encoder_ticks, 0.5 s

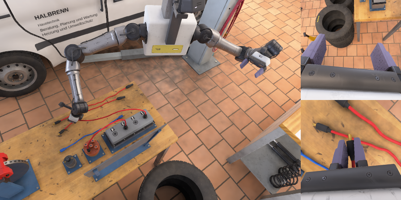R joints 51 75 -78 84 53 -74 -54, 425 -650 67, -5 -48 -88, -97 24 -8, 16. L joints 18 65 28 117 114 -91 140, 387 412 476, 45 -71 -55, -89 -36 -27, 94. Torso joints 358. Camera 1041 -337 1263, -52 16 -84, 12 99 11
2625,2897,1162,3004,2656,1206,1433,16,2250,2788,2372,3376,3351,1014,3642,94,358

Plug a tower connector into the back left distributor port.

2637,2906,1227,3041,2755,1236,1594,0,2250,2788,2372,3376,3350,1014,3642,94,358
